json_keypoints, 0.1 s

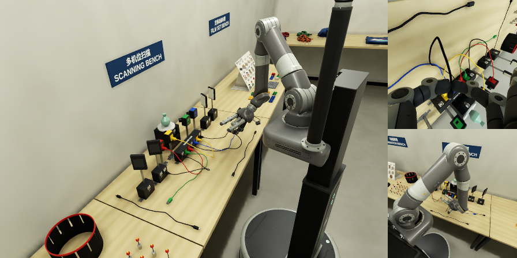R 440 -20 136, 28 68 -68, -5 72 69, 0, tips 0 -14 158, 30 117 164, 0 8 160, -30 120 162. Base. Camera -272 1027 956, 60 -60 -52, -74 -67 -8
{"arm": {"points": [407.0, -100.8, 217.5, 440.6, -26.7, 128.8, 439.7, -12.4, 142.7], "thumb": [0.0, -14.4, 157.9], "index": [30.3, 116.7, 163.9], "middle": [0.0, 7.7, 160.0], "ring": [-30.3, 119.6, 161.6]}, "base": [0.0, 0.0, 0.000]}

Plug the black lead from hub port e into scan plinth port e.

{"arm": {"points": [425.2, -58.1, 227.3, 452.9, 22.9, 142.6, 450.8, 36.5, 157.4], "thumb": [0.0, -10.4, 155.9], "index": [30.3, 119.5, 161.2], "middle": [0.0, 0.7, 157.0], "ring": [-30.3, 120.2, 161.3]}, "base": [0.2, 0.0, 0.000]}
